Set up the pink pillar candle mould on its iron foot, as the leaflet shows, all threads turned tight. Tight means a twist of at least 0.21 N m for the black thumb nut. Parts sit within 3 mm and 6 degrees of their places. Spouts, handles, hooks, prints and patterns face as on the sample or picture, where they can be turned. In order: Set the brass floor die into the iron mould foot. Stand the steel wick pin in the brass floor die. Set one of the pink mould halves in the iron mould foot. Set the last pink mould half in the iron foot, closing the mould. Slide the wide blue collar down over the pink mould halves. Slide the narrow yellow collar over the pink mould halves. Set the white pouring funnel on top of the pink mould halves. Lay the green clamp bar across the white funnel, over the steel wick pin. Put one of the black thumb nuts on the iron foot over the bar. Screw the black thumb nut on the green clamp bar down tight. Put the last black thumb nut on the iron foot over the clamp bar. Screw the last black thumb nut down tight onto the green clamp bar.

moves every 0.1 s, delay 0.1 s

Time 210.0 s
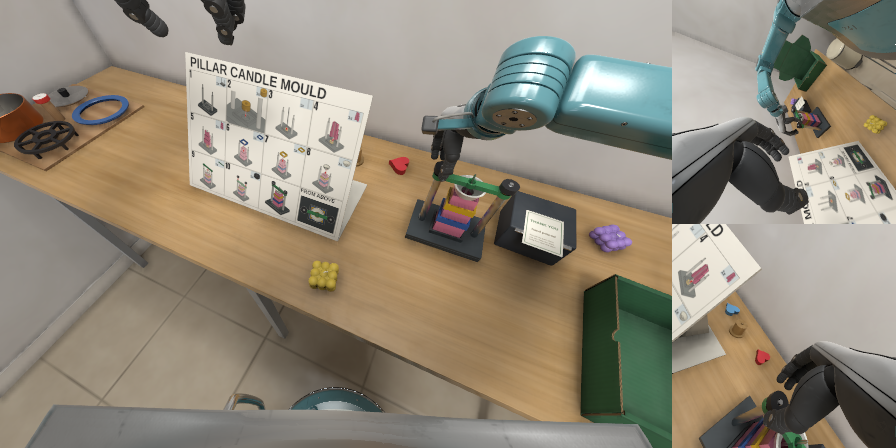C554 R546586346500600500511500599040t514518625i521572625m504572625e608538286 L463525327505589546401499511053t515488624i521419625m504418625e392532293 E502554

R490500481t501502500
R508500501t498497500
R526501506
R537501500t498496500e525497477
R533501489m499496499
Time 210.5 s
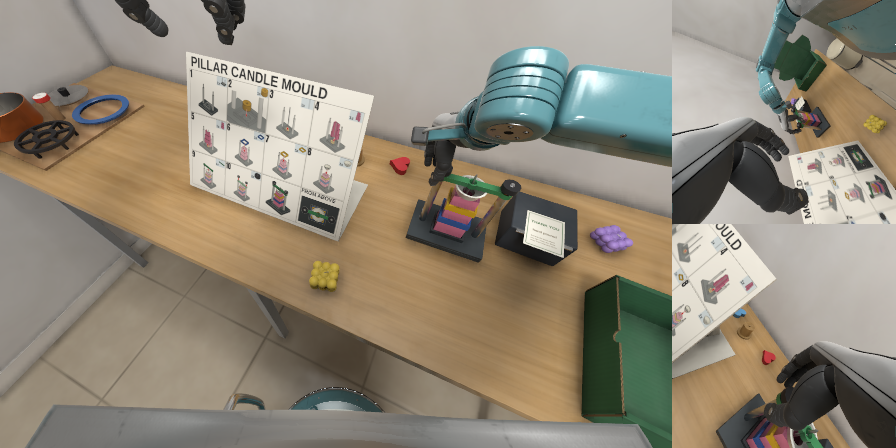C554 R545586341500600500511500599036t516523624i521572625m505576626e609538284 L463526327505589546401499511053t515488624i521419625m504418625e393532293 E502554

R520500486m500497500
R504500507i500494499m500499500
R494500530
R488500526i500496499m500501500
R485500509i499500500
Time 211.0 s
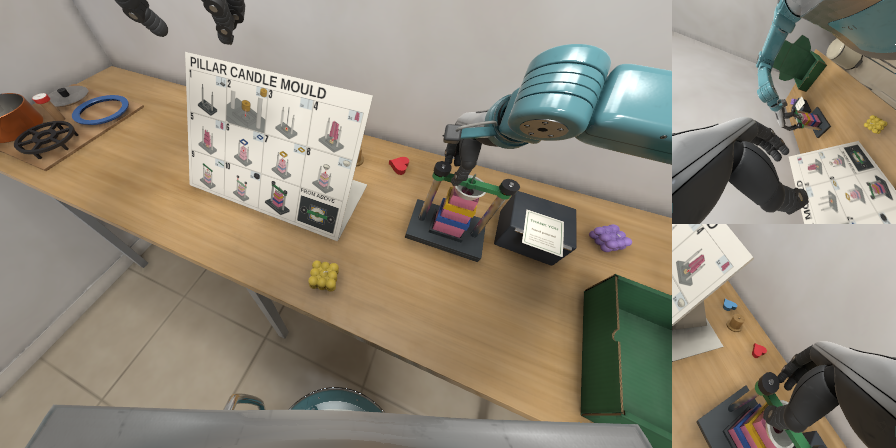C554 R552586343500600500512500599036t515521624i521572625m504572625e613538281 L463525327505589546401499511053t515488624i521419625m504418625e392532293 E502554

R484500502i500501500
R483500502t505505500
R479500488t505506500e491497508
R478500472t504507500e494497505
R491500480t501502500
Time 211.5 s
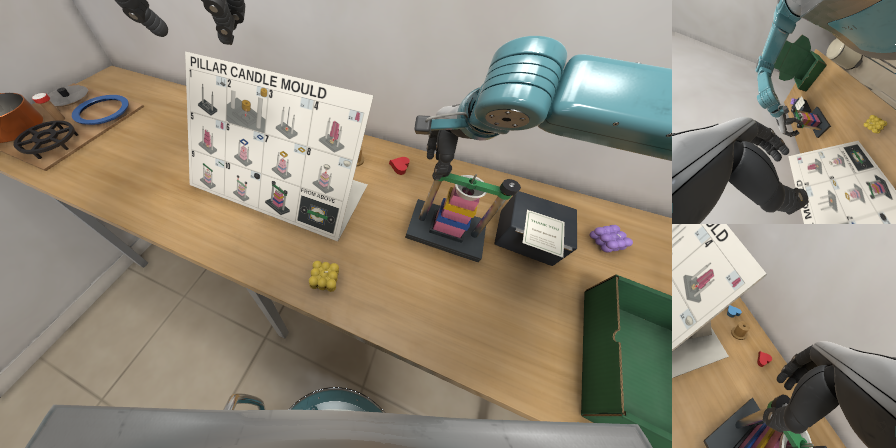C554 R543586344500600500512500599037t515520624i521572625m504572625e607538286 L463525327505589546401499511053t515488624i521419625m504418625e392532293 E502554

R508500500t499500500
R526501506t499499500
R537501500t499499500m500498499
R533501489m499495499
R520500486
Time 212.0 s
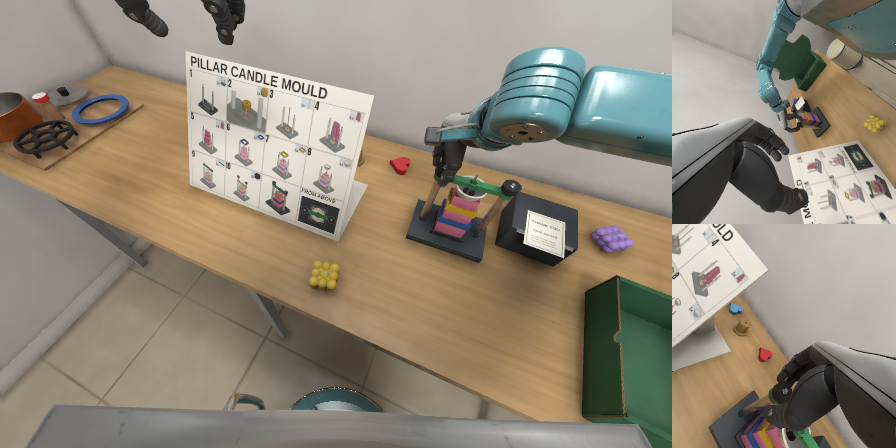C554 R548586340499600500511500599038t516522624i522575625m504574625e612538281 L463526327505589546401499511053t515488624i521419625m504418625e392532293 E502554

R505500507i499494500m500499500
R494500530i499493500m500501500e486497515
R488500526i500496500
R485500509i500499500
R484499503i500501500
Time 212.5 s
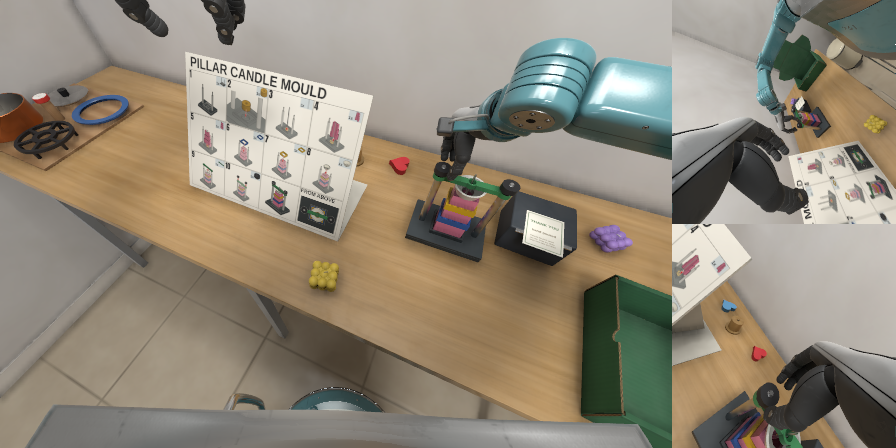C554 R551586345500600499512501599037t513519624i521571625m504572625e611537282 L463526327505589546401499511053t515488624i521419625m504418625e392532293 E502554

R482500503t505504500i500502500
R477500487t507506500
R477500472t506508500
R491499481t501502500
R509500500t499499500
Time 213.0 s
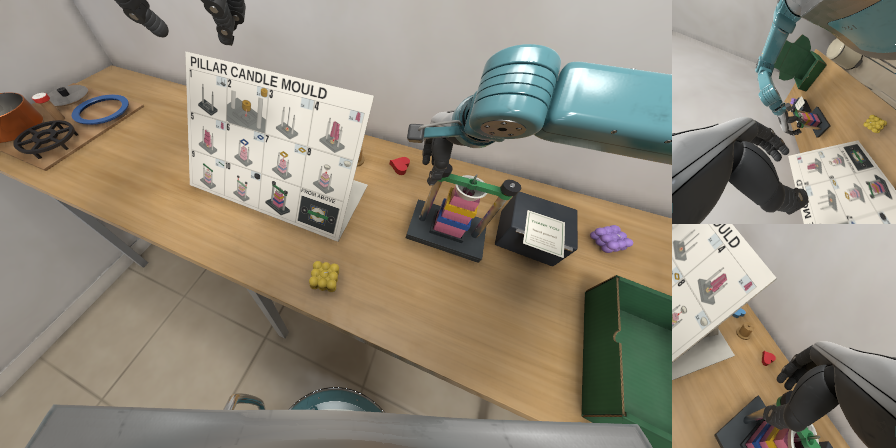C554 R540586339500600500511500599035t517523625i521572625m504573625e606538287 L463526327505589546401499511053t515488624i521419625m504418625e392532293 E502554

R526501506m500498500
R537501500e525497477
R534501489m499496500
R520500486
R504500507i500494499m500499500
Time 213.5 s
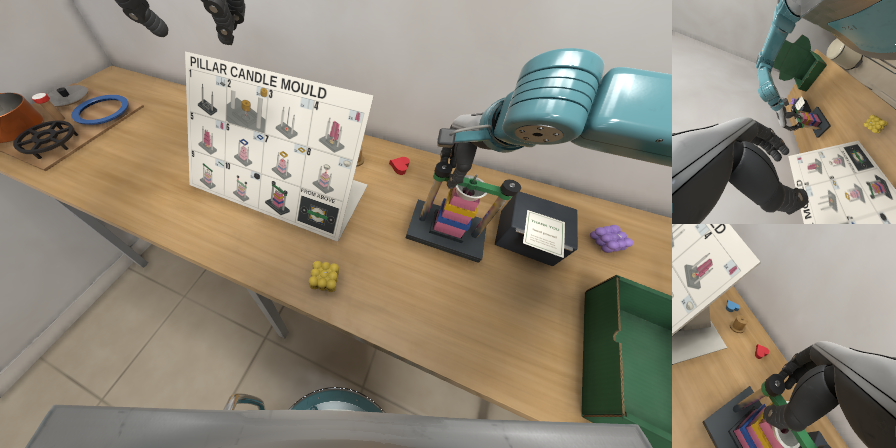C554 R551586339499600500512500599039t515521624i521577626m504573626e614537279 L463525327505589546401499511053t515488624i521419625m504418625e392532293 E502554

R494500530i500494499
R488500527m500501500
R485500509i500500501
R484500502
R482500502t507505500i500501500
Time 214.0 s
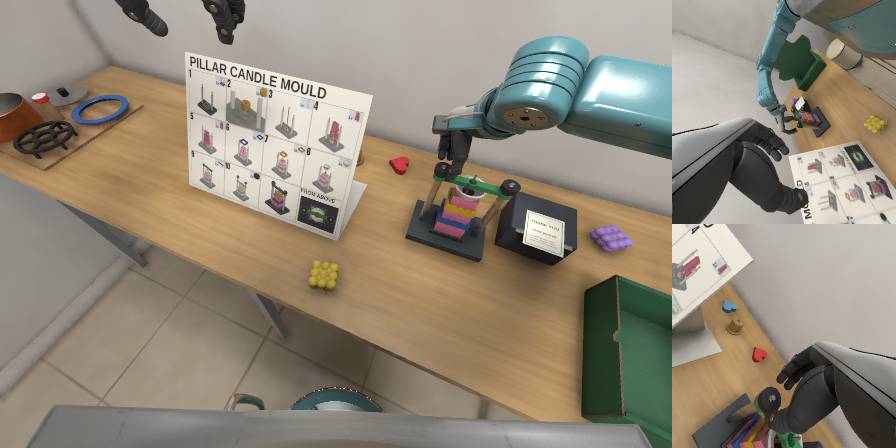C554 R550586345500600499512501599039t510518624i521571625m504572626e610538283 L463525327504589546401499511053t515488624i521419625m504418625e392532293 E502554

R478500488t507507500
R477500472t506508499e492497506
R491500481t501502500
R509499500t499499500
R526501506t498498500
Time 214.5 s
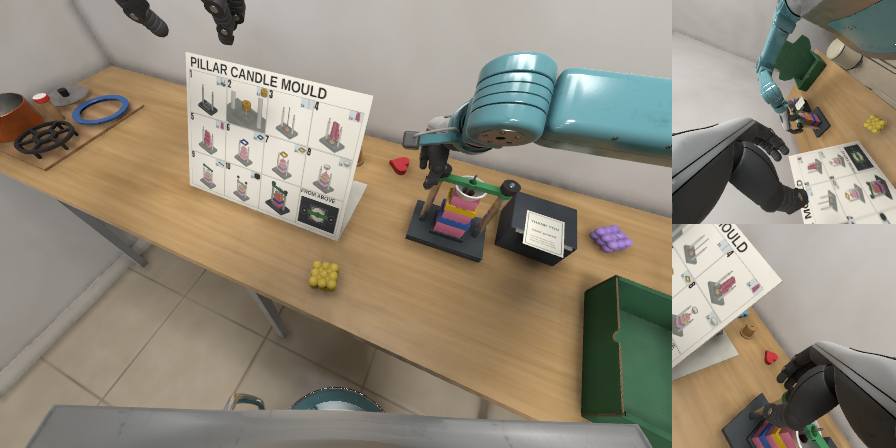C554 R541586339500600500511500599035t517523624i521572625m505573626e607538286 L463526327505589546401499511053t515488624i521419625m504418625e392532293 E502554

R536501500m499498499
R532501489
R520500486
R504500507
R493500529i500494499
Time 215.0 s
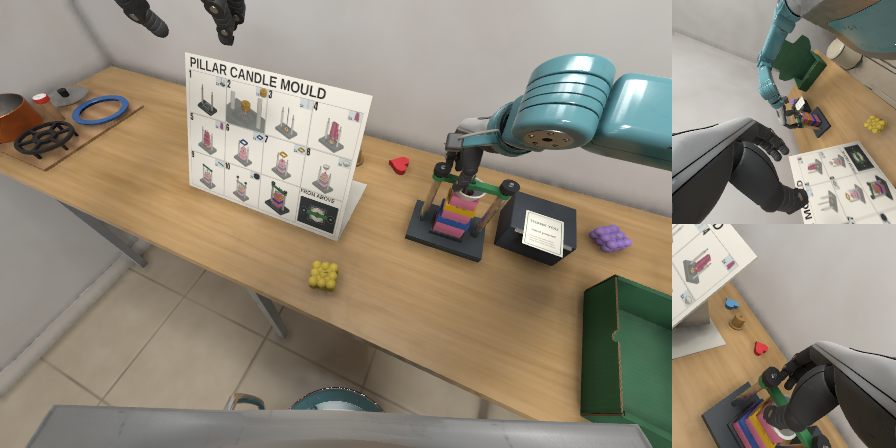C554 R553586337500600500512500599038t515521624i521576626m504572625e615538278 L463526327505589546401499511053t515488624i521419625m504418625e392532293 E502554

R487500522i500497500m500501500e485497516
R486500500i500499500
R490499492i500501500
R496500496
Ri500501500
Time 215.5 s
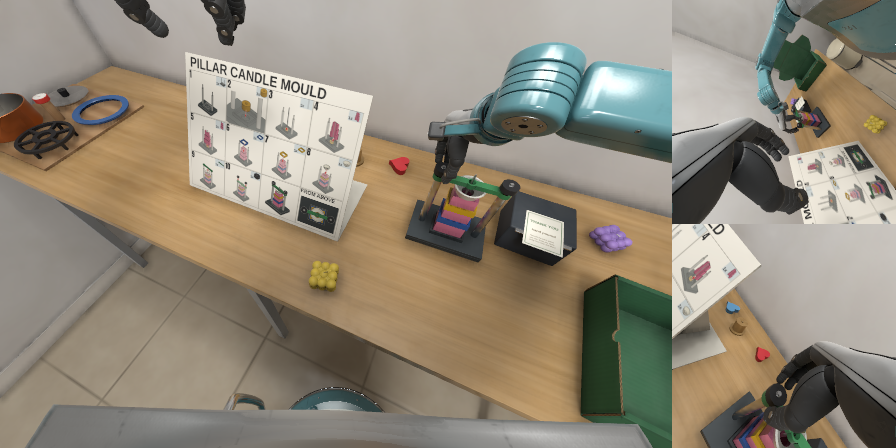C554 R548586343500600500511500599037t515521624i521571625m504573625e610538283 L463526327505589546401499511053t515488624i521419625m504418625e392532293 E502554

hold
hold
R500500500500490500500
R500500500500481500500t500503500i500498500m500498500
R501500500500484500500t500505500i500496500m500496500
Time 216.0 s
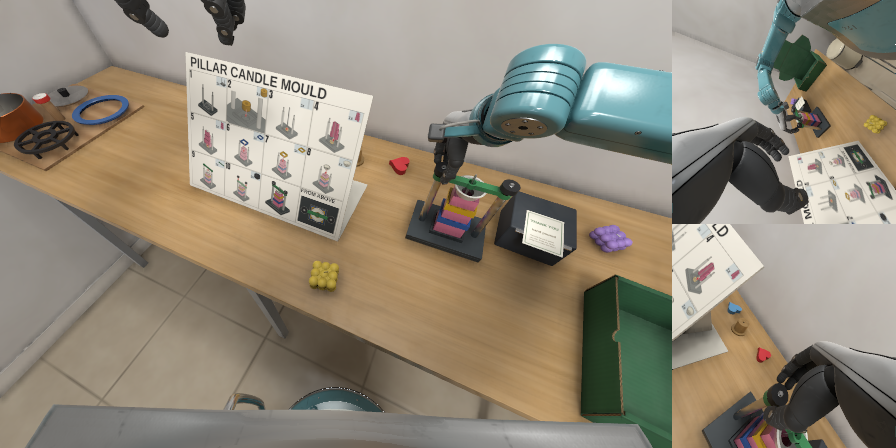C554 R548586343500600500507500600037t515521624i521572625m504573625e611538282 L463526327505589546401499511053t515488624i521419625m504418625e392532293 E502554

Ri500496500m500496500
Rt500504500i500496500m500496500
Rt500504500i500496500m500496500
Rt500499500i500496500m500496500
Ri500501500m500496500
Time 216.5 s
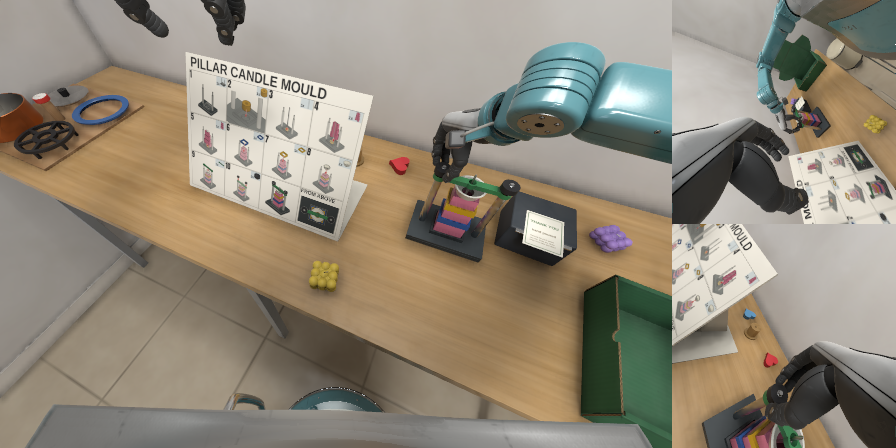C554 R548586343500600500492500600027t515525624i521567625m504567625e613538280 L463526327505589546401499511053t515488624i521419625m504418625e392532293 E502554

Rm500495500
hold
Rm500498500
Rt501511498i500494499m501498499
Rt502518496i499489498m501495498
R500500499500502500500
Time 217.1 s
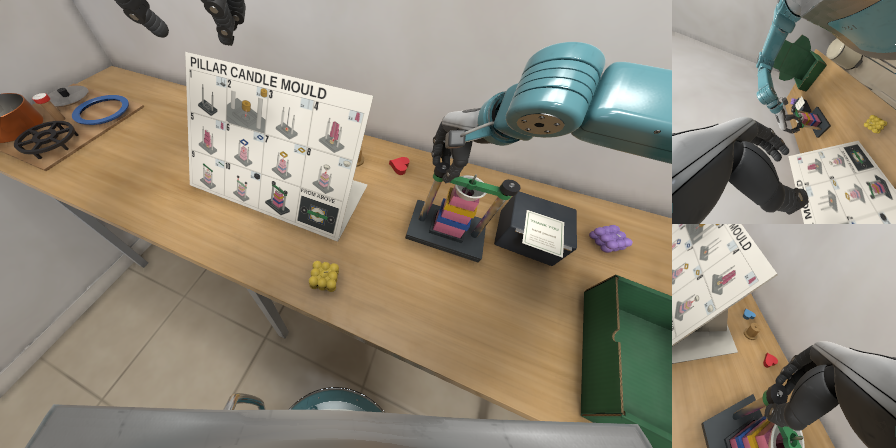C554 R548586343500600500493500600025t515525624i521567625m504563625e613538280 L463526327505589546401499511053t515488624i521419625m504418625e392532293 E502554

R499500500500512500500t502519494i499489496m500493497
R498500500500523500500t502522493i500486495m500492496
R498500500500529500500t504525492i500485495m500491496e482498517
R499500500500530500500t506528489i499483494m500489495
R499499501500529500500t509531488i498482493m501488495
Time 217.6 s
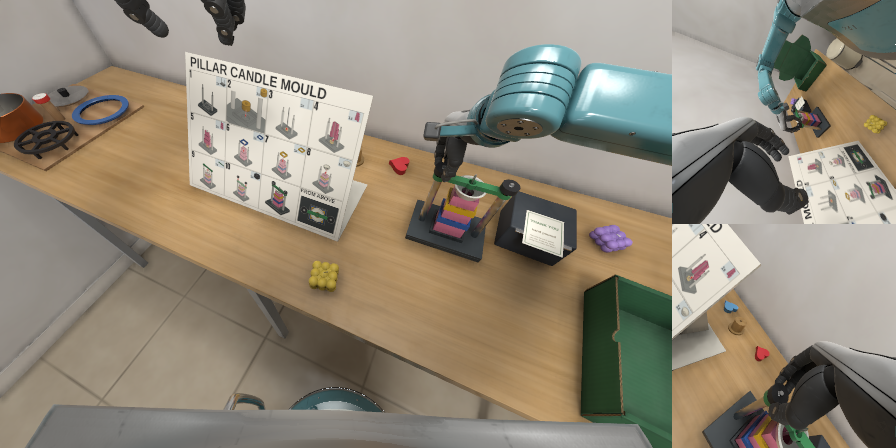C554 R548586343500600500519500598021t510528624i522564625m504563625e609538284 L463526327504589546401499511053t515488624i521419625m504418625e392532293 E502554

R499499501500529500500t511532487i498481493
R499499502500528500500i499481492
R498499502500527500500t514532487e477498515
R498499502500525500500e479490513
R498499502500522500500t518532486i497483493m500487494e481485511
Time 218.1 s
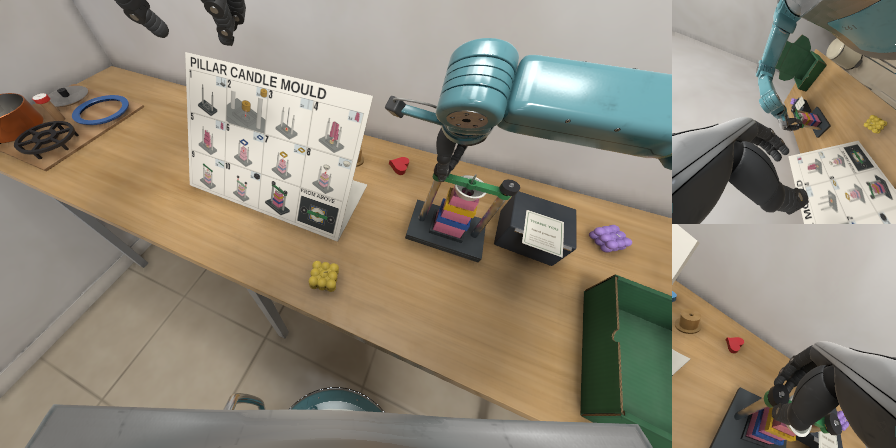C554 R548587343499600500564501577019t506529623i523562624m505563625e598538293 L463526327504589546401499511053t515488624i521419625m504418625e392532293 E502554

R499499502500514500500
R499499501t520533487m500485494
hold
hold
hold
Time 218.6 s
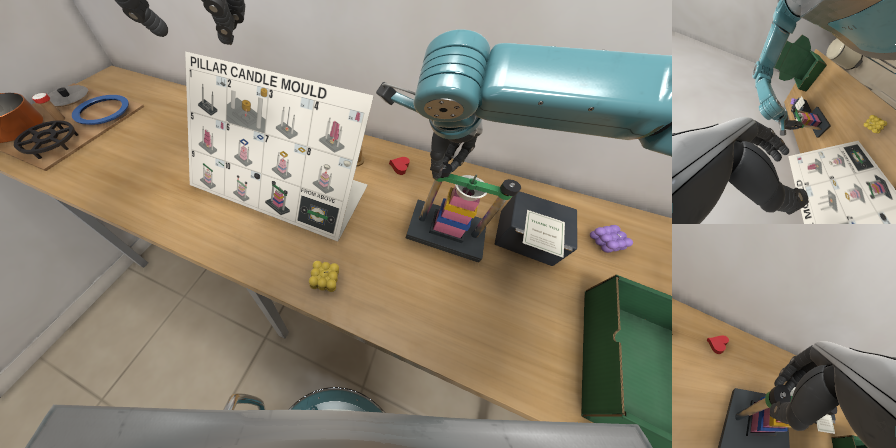C554 R547586343500600500578500563021t510528623i522562624m504565625e593535295 L463525327505589546401499511053t515488624i521419625m504418625e392532293 E502554

Rt508518495i499491497m500492497
Rt499500500i500499500m500499500
Rt499499500i500501500m500501500
Rt500499500i500502500m500502500
Rt501499500i500502500m500502500
Rt501498500i500503500m500502500
Rt503493500i500509501m500506500
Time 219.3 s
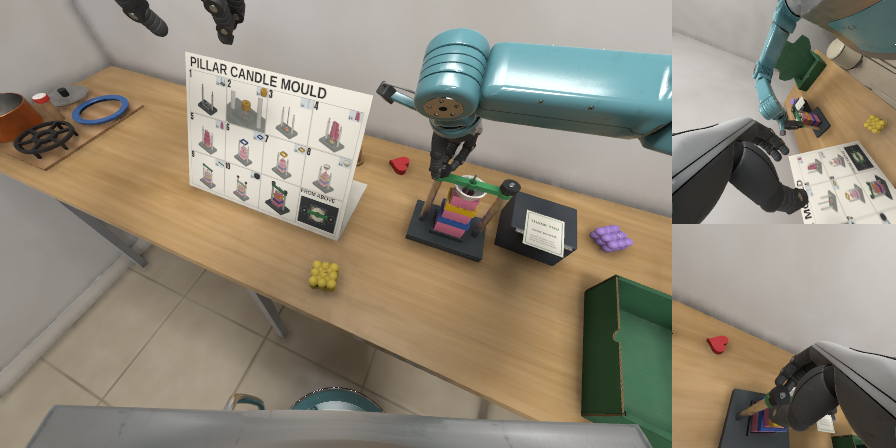C554 R547586343499600500578501562026t510525624i522565624m504568626e593535295 L463525327505589546401499511053t515488624i521419625m504418625e392532293 E502554

Rt504494500i499510500
Rt504497501i499506501
Ri499501500
hold
R501500499i500499500e501492499
R502500498t501500500
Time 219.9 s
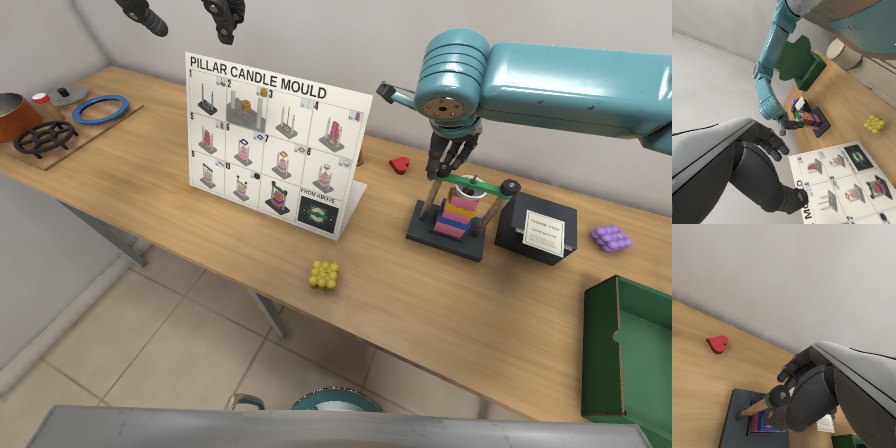C554 R547586343499600500578501562039t514520625i521573625m504573626e593535295 L463525327505589546401499511053t515488624i521419625m504418625e392532293 E502554

hold
hold
hold
hold
R501500499500498500500e503492498
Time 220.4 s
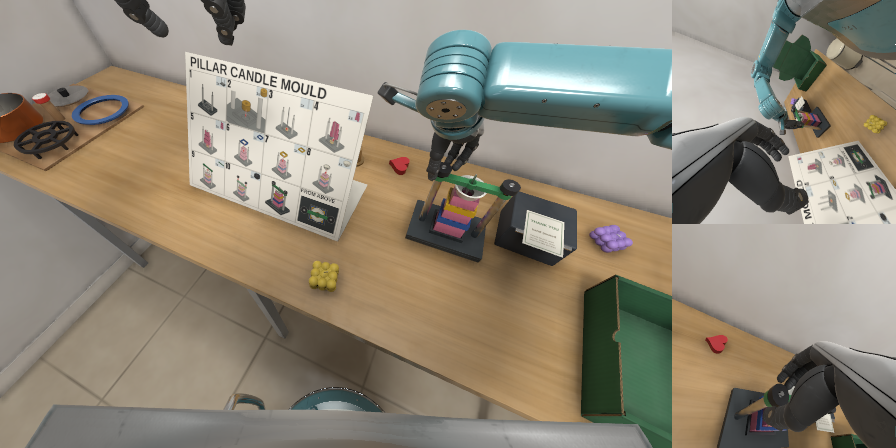C554 R548586343499600500578501562038t515520625i521573625m504573626e594533295 L463526327505589546401499511053t515488624i521419625m504418625e392532293 E502554

R501500499500484500500e512486492
R500500499500469500500
R500500499500461500500
R501500500500459500500
R500500501500459500500
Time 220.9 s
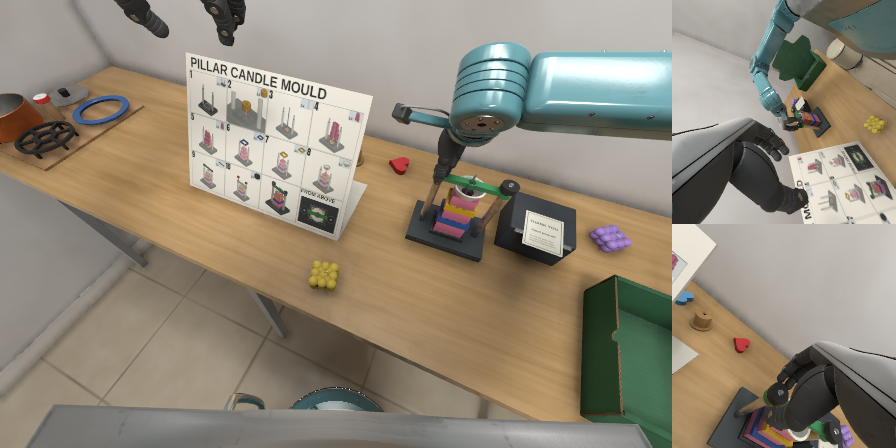C554 R548587343500600499544500590038t515520625i521573625m504573626e601530290 L463526328505589546401499511053t515488624i521419625m504418625e392532293 E502554

R500500501501462500500
R500500500501475501500
hold
hold
Rt500504499i500498500m500496499
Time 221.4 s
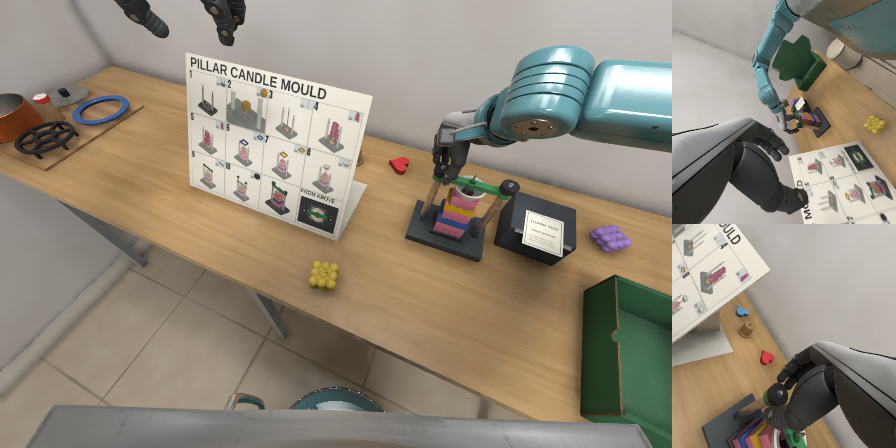C554 R548586343499600500501500600038t515520625i521573625m504573626e612532281 L463526328505589546401499511053t515488624i521419625m504418625e392532293 E502554

Rt500506499i500496500m500494499
Rt500505500i500496500
Rt500504500i500496500m500495500
Rt500498500i500496500m500496500
Rt500498500i500496500m500496500
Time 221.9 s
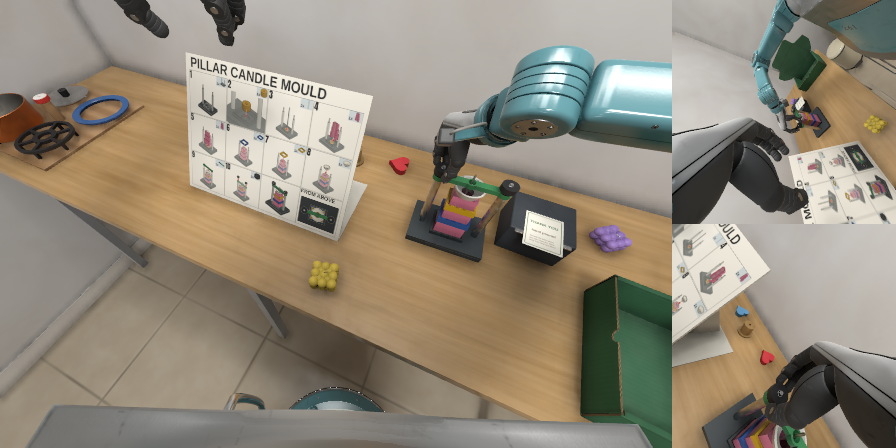C554 R548587343499600500502500600028t515525624i521568625m504566625e612532281 L463526328505589546401499511053t515488624i521419625m504418625e392532293 E502554

Ri500496500m500495500
Ri500501500
Rt500501500i500499500m501500500
Rt501513497i500492498m501497498
Rt502522494i499486496m501494497
Rt501518496i499489497m500494498
R500499500500502500500t501520495i499487496m500493498
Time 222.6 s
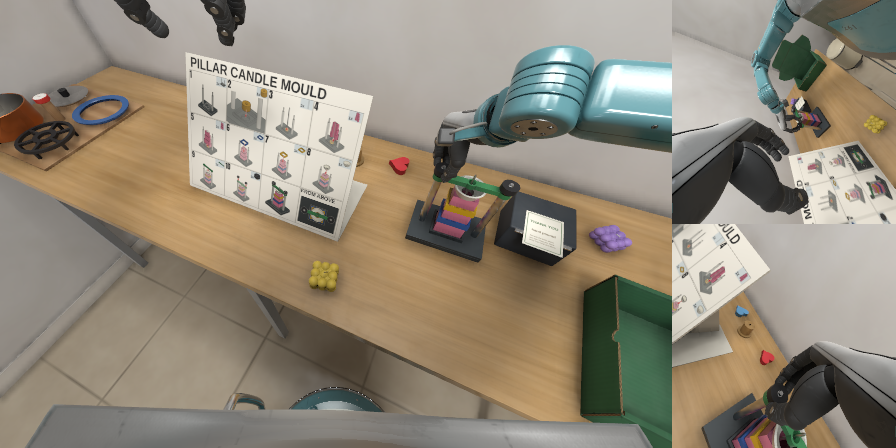C554 R548587343499600500502500600023t515526624i521564625m504563625e612532281 L463526328505589546401499511053t515488624i521419625m504418625e392532293 E502554

R500499500500511500500t502523493i500484495m500492497
R499500500500520500500
R499500500499526500500t503524492i499483494m500490496
R499500500499527500500t505526491i498482494m500489496
R499500500500527499500t508529489i498481493m501487495e480497516
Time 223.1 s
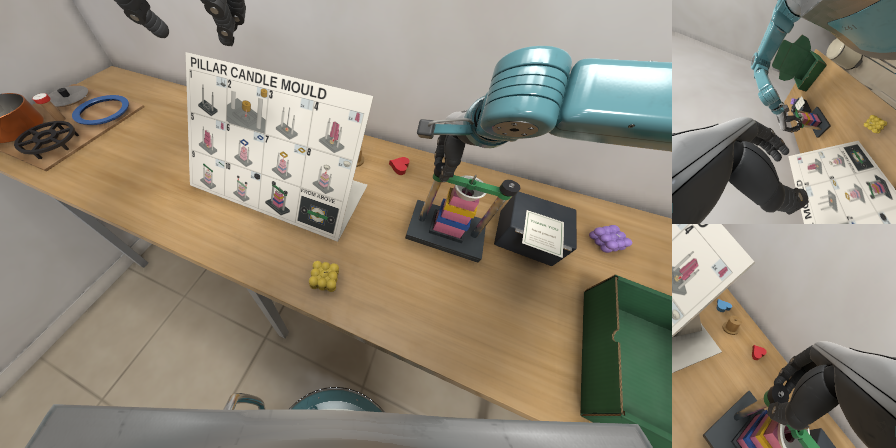C554 R548586343499600500531501595021t510527624i522563625m504563625e605532287 L463526328505589546401499511053t515488624i521419625m504418625e392532293 E502554

R500500500500526499500t511533487i498480492m501486494
R500500500500525500500t514534486i498479491m501485493
R500500500499524500500t516534486m500484493
R500500500499523500500t518534486i497481492
R500499500500521500500e483494509
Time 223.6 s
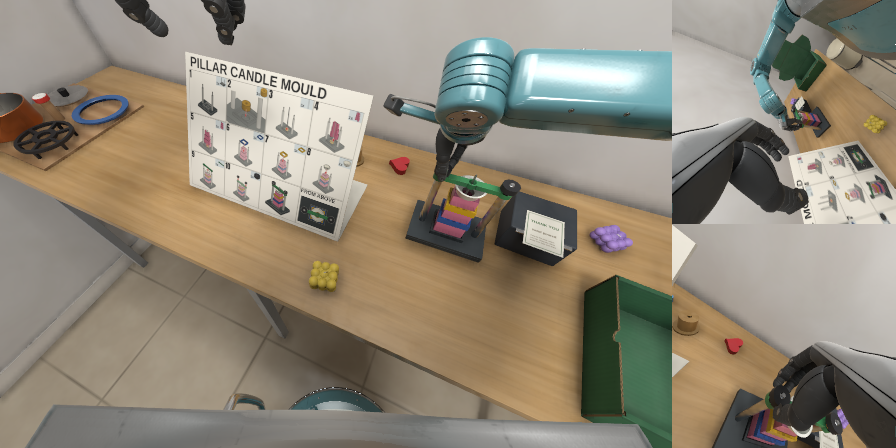C554 R547586343499600500565500576019t505528623i523560625m504564626e597531293 L463526327505589546401499511053t515488624i521419625m504418625e392532293 E502554

R500499500500513500500t521534486
Rt522534486i498479491
hold
Rt524535485m502486494
hold
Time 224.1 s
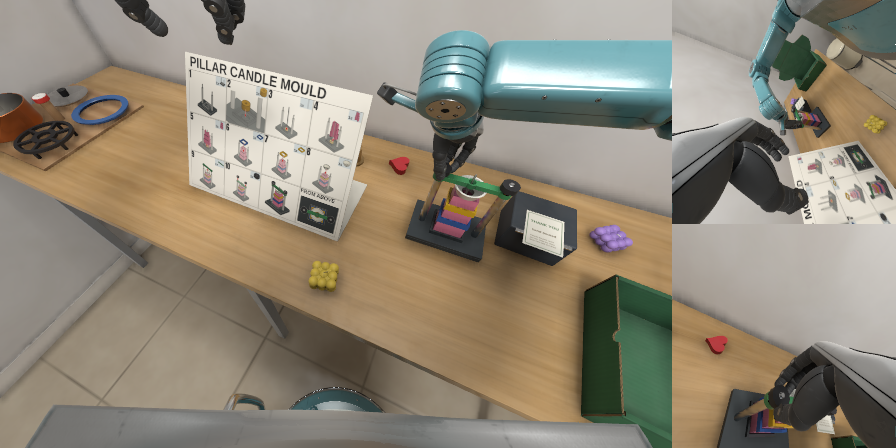C554 R548586343500600500578500562019t504528623i520562625m503562625e593530295 L463525327505589546401499511053t515488624i521419625m504418625e392532293 E502554

Rt514519495i500489496m501493497
Rt499500500i500499500m499500500
Rt499499500i500501500m499501500
Rt500498500m499501500
Rt502498500i500502500m499501500
Rt502498500i500502500m500502499
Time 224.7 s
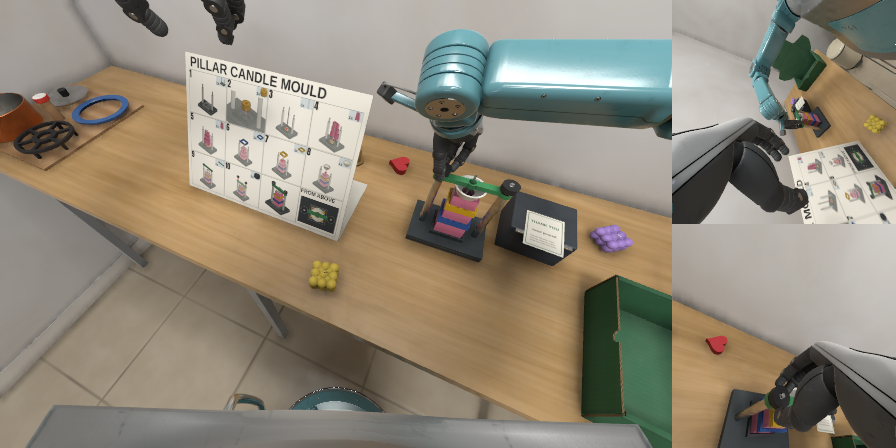C554 R548586343500600500578500562024t503526623i520564625m503565626e593530295 L463525327505589546401499511053t515488624i521419625m504418625e392532293 E502554

Rt506493501i500509500m500508499
Rt508494501i500511500m501510499
Rt508496501i501507500m501507500
Rt506499501i501501500m501502500
R500500499
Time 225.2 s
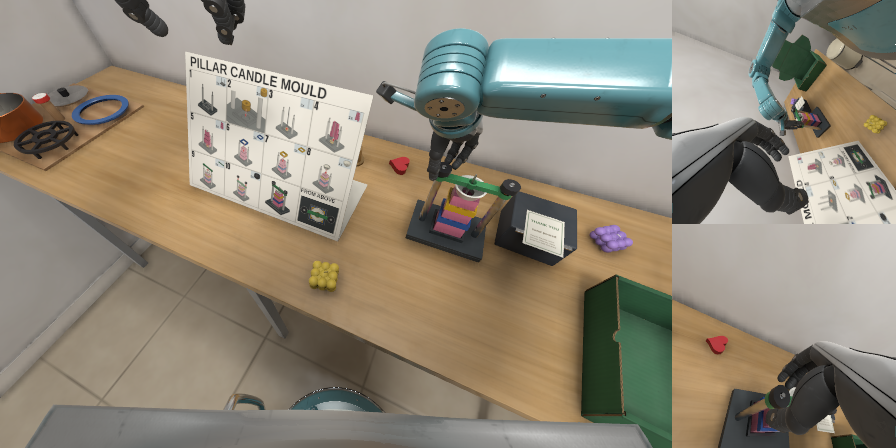C554 R547586343500600500578500562040t512519624i521575625m504574625e593530295 L463525327505589546401499511053t515488624i521419625m504418625e392532293 E502554

R501500498t502501500
hold
Rt501501500
Rt501500500
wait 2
R501500499
R501500499500498500500
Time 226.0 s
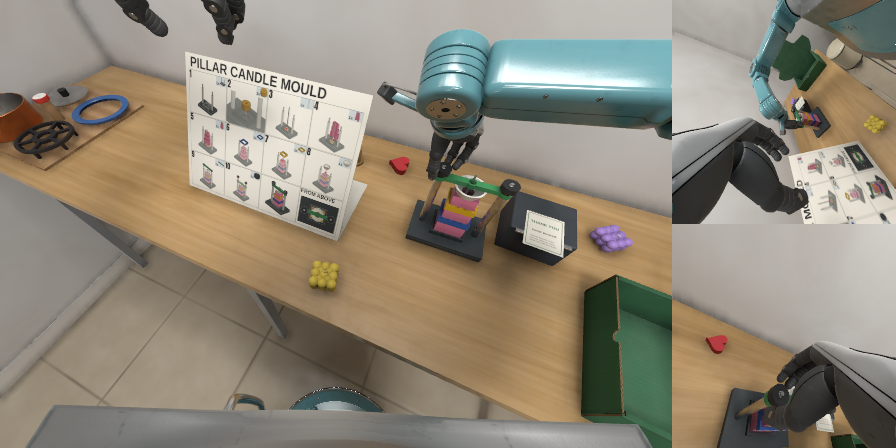C554 R548586343500600500578500562038t515520624i521573625m504574625e593530295 L463525327505589546401499511053t515488624i521419625m504418625e392532293 E502554

R501500499500484500500
R501500500500469500500
R501500500500461500500e531498480
R500500500500459500500
R500500500500459500500e530499476
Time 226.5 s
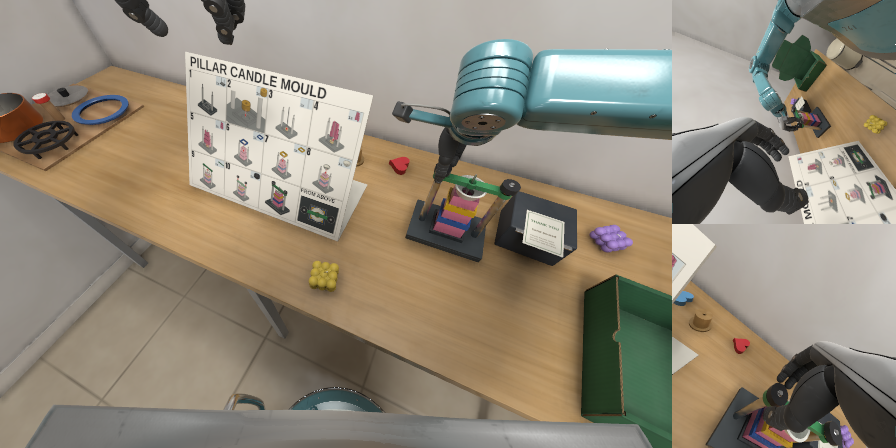C554 R548586343500600500544500590038t515520624i521573625m504574625e602530290 L463525327505589546401499511053t515488624i521419625m504418625e392532293 E502554

R500500500500462501500
R500499500501475501500
hold
hold
Rt500503500i500497500m500498500
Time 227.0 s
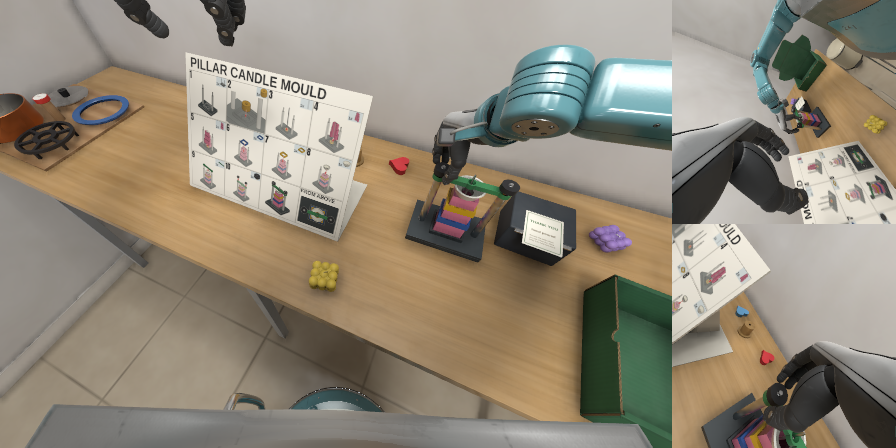C554 R548586343500600500501500600038t515520624i521573625m504574625e612531281 L463526328505589546401499511053t515488624i521419625m504418625e392533293 E502554

Rt500505500i500495500m500495500
Ri500495500
Rt500504500i500495500m500495500
Rt500504500i500495500m500495500
Rt500499500i500495500m500495500
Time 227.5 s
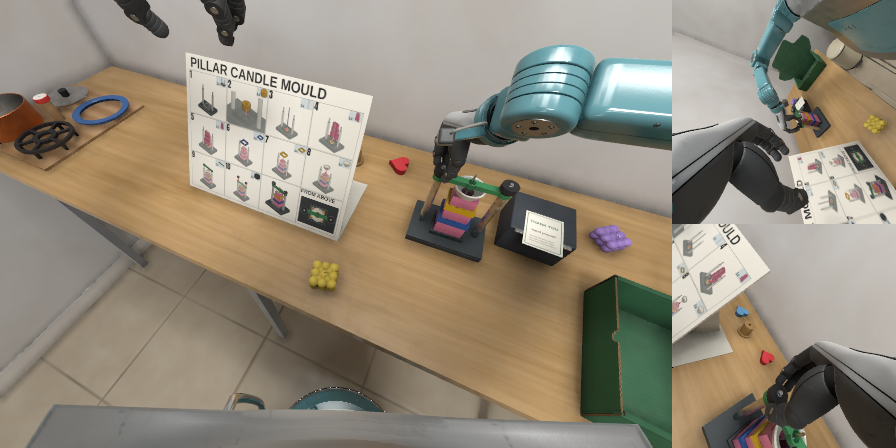C554 R548586343499600500502500600028t515525624i521567626m504568625e612531281 L463526328505589546401499511053t515488624i521419625m504418625e392532293 E502554

Ri500499500m500495500
Rm500495500
Rt500501500i500498499m501500500
Rt501514497i499490497m500497498
Rt502525493i499483495m500493497
Rt503527491i499481493m500491496
R500500500500502500500t503524492i499482494
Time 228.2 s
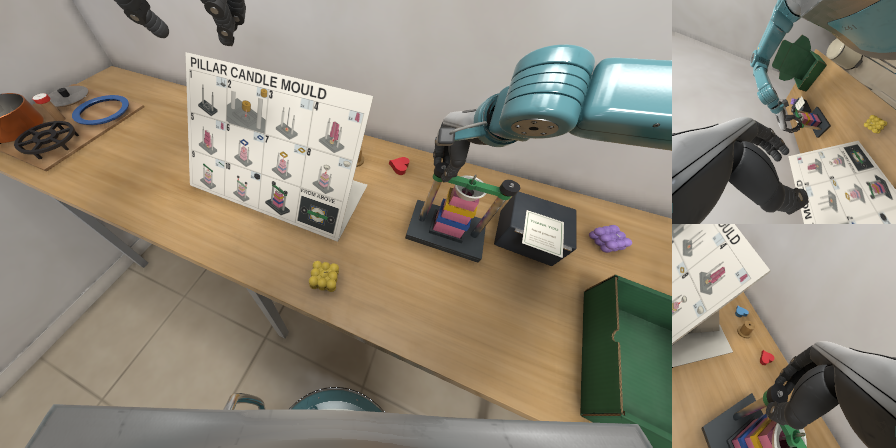C554 R548586343499600500502500600022t514527624i521564625m504563625e612531281 L463526328505589546401499511053t515488624i521419625m504418625e392532293 E502554

R500500500500511500500t503524492i499482494m501492497
R499500500499520500500
R499500500499526500500t505526491i499481493
R499500500500527499500t507530489i499479492m500490496e479496517
R499500500500527499500t509533487i499478491m500488495
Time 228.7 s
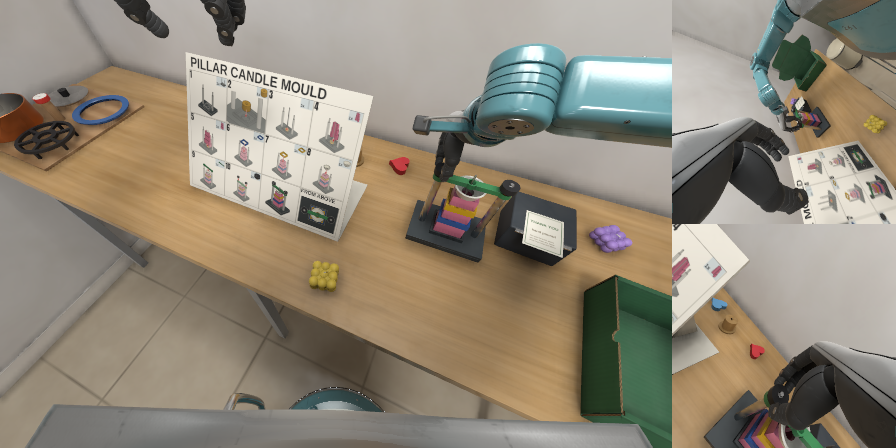C554 R548586343499600500530500595021t511527624i522563625m504564625e607531285 L463526328505589546401499511053t515488624i521419625m504418625e392532293 E502554

R500500500500526500500t510534486i498478491m500487495
R500500500500525500500t512534486m501487494
R500500501499524500500t515534486m501486494
R501500500499523500500e481499511
R501500499500520500500t520534486
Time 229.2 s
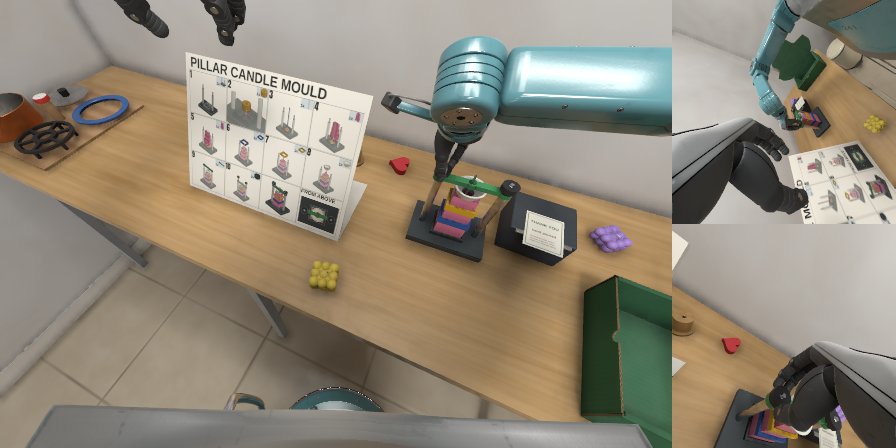C554 R547586343499600500568500573019t504528623i522559625m505565625e597530293 L463526328505589546401499511053t515488624i521419625m504418625e392532293 E502554

R501500499500513499500
Rt523534486
R501500499499502500500
Rt524535485m500484493
Rt525535485
